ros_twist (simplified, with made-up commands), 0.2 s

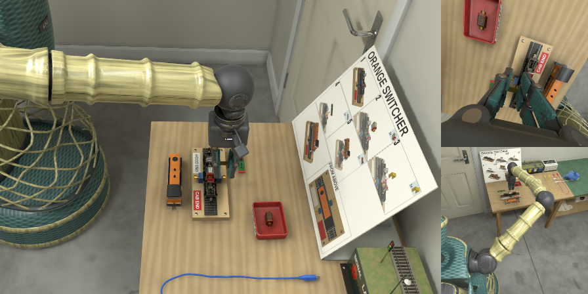R 813 -409 910, 1 0 -100, -98 -22 -1, 19. Camera 871 -1079 1715, -7 67 -74, 98 18 7

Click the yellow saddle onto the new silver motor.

twist: {linear: {x: -0.100, y: -0.024, z: -0.002}, angular: {x: 0.00, y: 0.00, z: 0.00}}
gripper: {position: 0.000}
